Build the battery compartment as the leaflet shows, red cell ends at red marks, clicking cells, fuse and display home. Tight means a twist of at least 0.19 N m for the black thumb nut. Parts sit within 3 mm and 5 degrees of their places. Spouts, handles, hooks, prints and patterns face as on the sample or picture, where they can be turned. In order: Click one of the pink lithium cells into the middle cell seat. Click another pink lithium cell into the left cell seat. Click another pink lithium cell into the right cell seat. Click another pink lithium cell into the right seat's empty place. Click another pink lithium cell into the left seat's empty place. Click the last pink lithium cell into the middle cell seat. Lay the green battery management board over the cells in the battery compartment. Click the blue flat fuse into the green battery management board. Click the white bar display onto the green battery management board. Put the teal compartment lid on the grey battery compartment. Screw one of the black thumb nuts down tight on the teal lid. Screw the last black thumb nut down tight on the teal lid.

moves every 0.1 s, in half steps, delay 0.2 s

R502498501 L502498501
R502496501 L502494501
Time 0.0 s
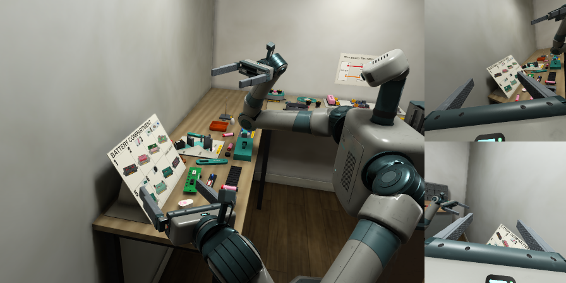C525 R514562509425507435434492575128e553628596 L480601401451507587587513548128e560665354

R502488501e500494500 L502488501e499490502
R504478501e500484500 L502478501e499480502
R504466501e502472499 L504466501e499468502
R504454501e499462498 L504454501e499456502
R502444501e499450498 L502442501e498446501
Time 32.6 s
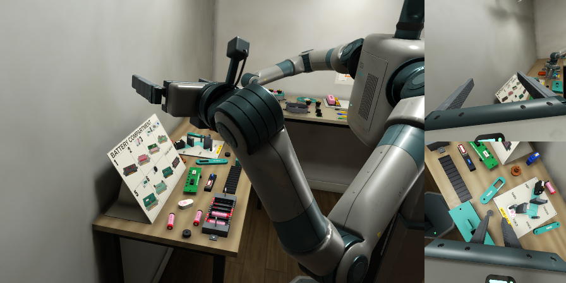C525 R529650594470593480436495577036e624566637 L480539401451507587587513547128e560604354

R518494651492520509500
R519498648494520508500
R519504646494520508500
R517512639493520506500
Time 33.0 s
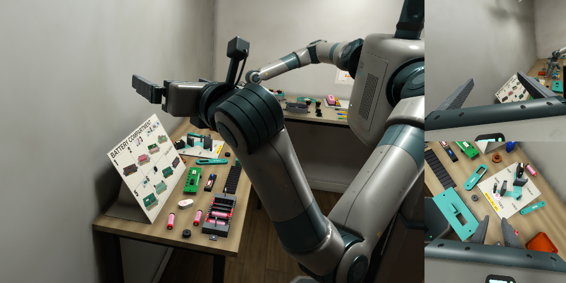C525 R531650619463591479444497583036e633555639 L480539401451507587587513547128e560604354

R517520624491520507500
R511526597492520509500
R509530568494518508500
R507522538495514505500
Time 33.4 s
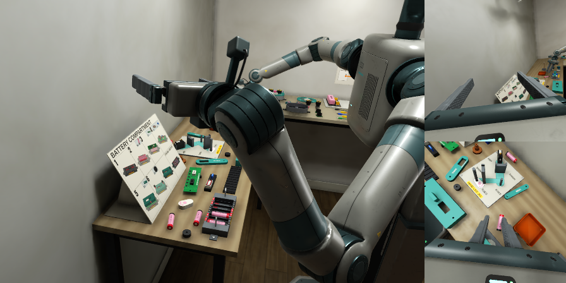C525 R534652641458588479454499589036e636551639 L480539401451507587587513547128e560604354

R505512517
hold
hold
hold
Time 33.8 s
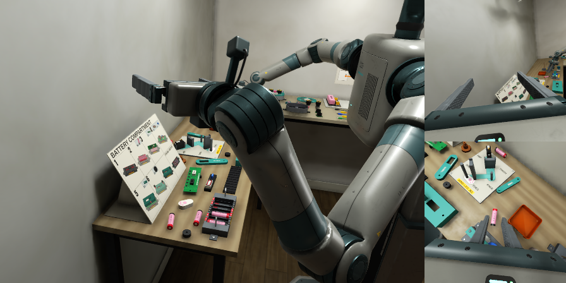C525 R535656648454586480461501592036e636553639 L480539401451507587587513547128e560604354

hold
hold
R501496496
R500496494
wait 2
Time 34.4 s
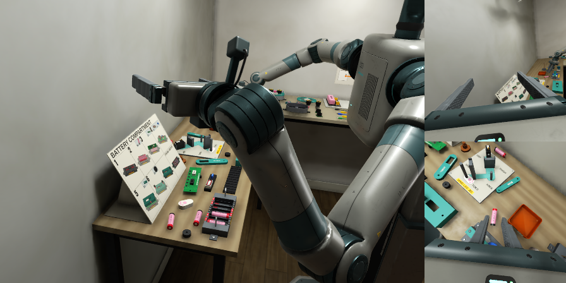C525 R535656647454586480461500592036e636554639 L480539401451507587587513547128e560604354

hold
R484538488500500500494
R467576478
R459592474
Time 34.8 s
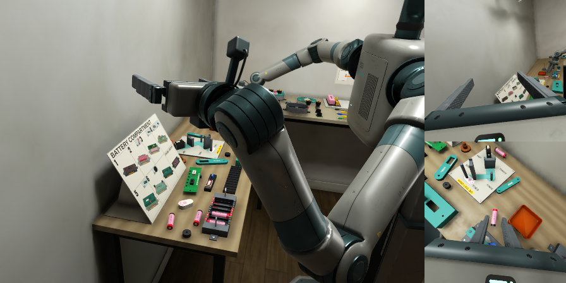C525 R534656647454586480461500592036e636553639 L480539401451507587587513547128e560604354

R463578479
R475552486
R487534491
R495516495
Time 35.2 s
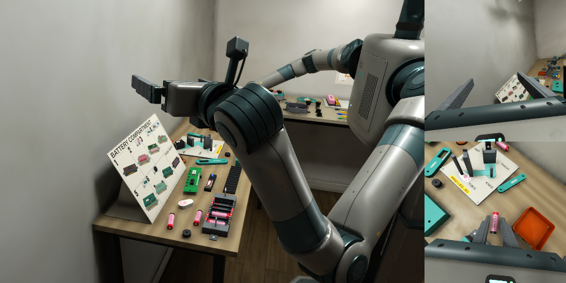C525 R528669644454586480461501592030e630566637 L480539401451507587587513547128e560604354

hold
hold
hold
hold
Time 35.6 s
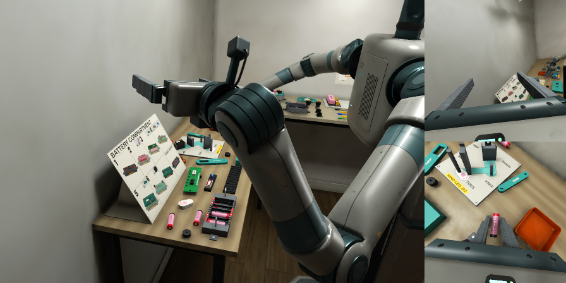C525 R527673643454586480461500592030e628570636 L480539401451507587587513548128e560604354

R501496498500502500470
hold
hold
hold
R502498499
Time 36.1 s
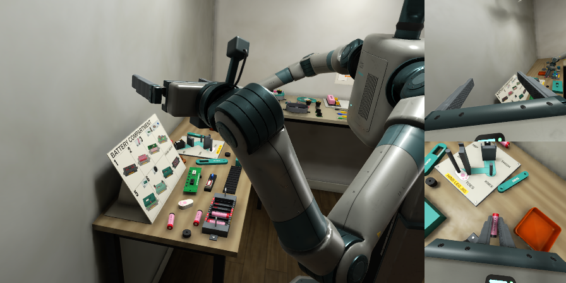C525 R527673643454586480461501592018e628570636 L480539401451507587587513547128e560604354

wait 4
R521456507
R538414510
R535380498501504502500
R522374469500506500500
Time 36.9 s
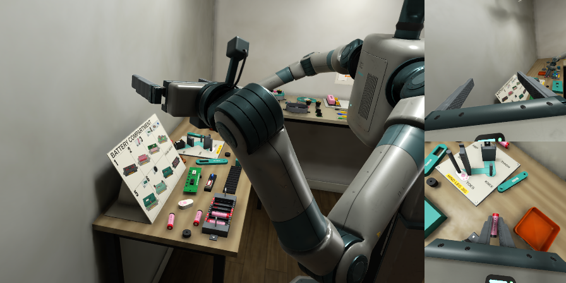C525 R528670644454586481462500592018e629569636 L480539401451507587587513547128e560604354

R504384434500510500500
R494400406500510500500
R490426384500512500500
R487444373498512501500
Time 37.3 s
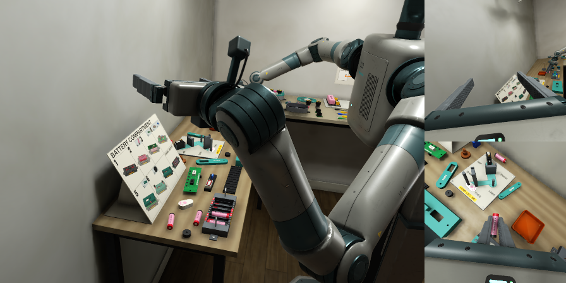C525 R531651639453587483466500594018e636552639 L480539401451507587587513548128e560604354

R486462365498512501500
R487476360498512501500
R487484358498514501500
R485488359499514502500
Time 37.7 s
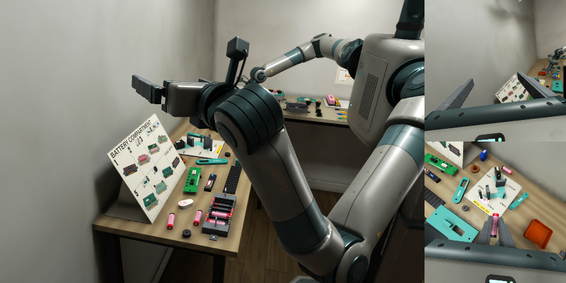C525 R529643618452587486472500596018e638547640 L480539401451507587587513548128e560604354

R485488359499514502500
R485488361499514502500e446582486
R485488361498514501500e434592479
R485488361500512500500e421602470
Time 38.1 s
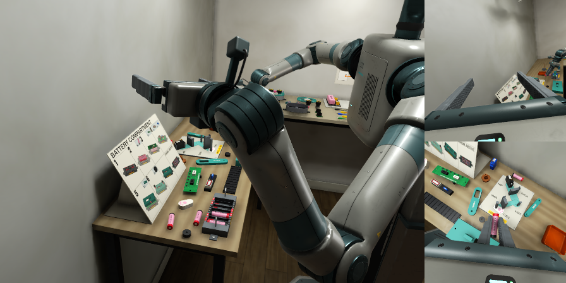C525 R526641595451587490479500598018e633556639 L480539401451507587587513548128e560604354

R487490360500512500500e412610461
R487490360500512500500e402614449
R487490360500512500500e395616436
R485488361500512500500e384614423
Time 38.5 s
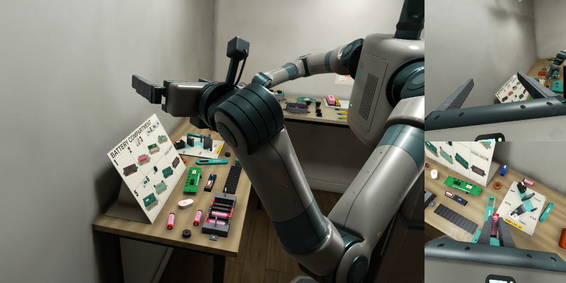C525 R523640573450587493486500599018e622571635 L480539401451507587587513548128e560604354

R487488358500512500500e379610410
R487488358500514500500e375602396
R487488360501514502500e375594384
R487490360501514502500e379584374
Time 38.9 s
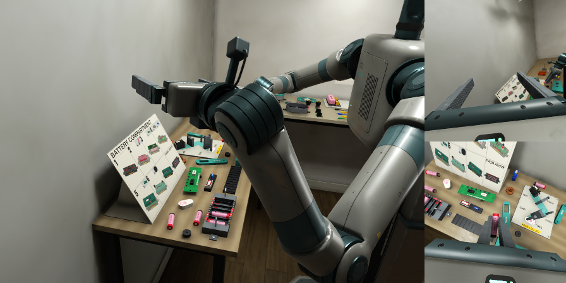C525 R521639550450587496493500600018e604590624 L480539401451507587587513548128e560604354

R487490360500512500500e377560373
R487490360500512500500e369522377
R489490360500512500500e363488383
R489490360500512500500e361462384
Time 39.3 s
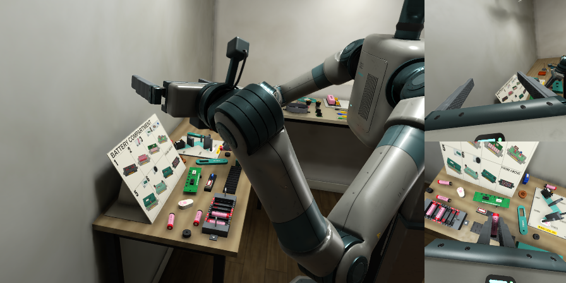C525 R518637527450587500501500600018e584604605 L480539401451507587587513548128e560604354

R488494362498512501500e367448382
R488502364498512501500e377440375
R489518368498512501500e392438375
R491536374500512500500e407440377
